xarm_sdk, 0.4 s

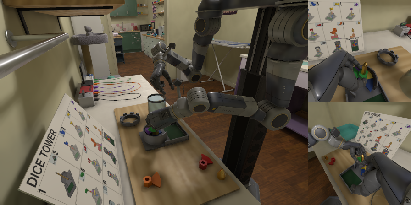R 353 -87 206, -32 52 -79, 86 52 0, 35, tips 15 12 124, 15 81 126, 6 43 74, -10 41 66, -21 39 60. L 456 8 106, -2 -62 -78, -100 3 0, 18, tips 15 -23 124, 15 -67 126, 7 -45 62, -10 -43 56, -22 -41 51. Base. Camera 628 560 502, -27 -85 -46, -95 32 -4
right.set_servo_cartesian([352.7, -86.9, 206.4, -179.7, -37.6, 120.9])
right.set_gripper_position(312)
right.move_thumb(15.0, 12.0, 124.2)
right.move_index(15.3, 81.3, 125.6)
right.move_middle(6.1, 43.3, 74.0)
right.move_ring(-9.7, 40.5, 65.8)
right.move_little(-21.2, 38.8, 59.8)
left.set_servo_cartesian([456.1, 8.3, 106.0, 180.0, -38.6, -91.5])
left.set_gripper_position(158)
left.move_thumb(15.3, -23.2, 124.3)
left.move_index(15.4, -67.1, 125.7)
left.move_middle(6.8, -45.1, 62.4)
left.move_ring(-10.5, -43.1, 56.1)
left.move_little(-22.0, -41.4, 50.6)
base.move(0.0, 0.0, 0.0)

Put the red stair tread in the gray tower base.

right.set_servo_cartesian([350.5, 3.2, 165.2, -179.8, -35.6, 138.6])
right.set_gripper_position(317)
right.move_thumb(15.1, 12.0, 124.2)
right.move_index(15.3, 81.4, 125.6)
right.move_middle(6.1, 43.3, 74.2)
right.move_little(-21.0, 38.8, 60.0)
left.set_servo_cartesian([476.9, 64.1, 112.7, 179.9, -30.5, -112.1])
left.set_gripper_position(316)
left.move_thumb(15.3, -12.4, 124.4)
left.move_index(15.4, -81.2, 125.6)
left.move_middle(5.8, -44.1, 72.2)
left.move_ring(-9.9, -39.9, 62.8)
left.move_little(-20.9, -38.5, 57.1)
base.move(-0.2, 0.1, 0.0)
